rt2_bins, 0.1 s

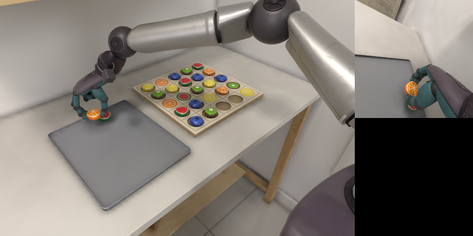R 682 322 804, 0 0 -100, 48 88 1, 36, tips 15 20 124, 24 70 125, 6 70 125, -9 40 58, -21 40 53. Camera 53 424 1256, 66 -41 -62, -53 -85 0

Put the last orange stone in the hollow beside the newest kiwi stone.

0 122 109 129 128 128 117 199 128 128 128 128 128 128 128 128 128 128 128 128 128 129 127
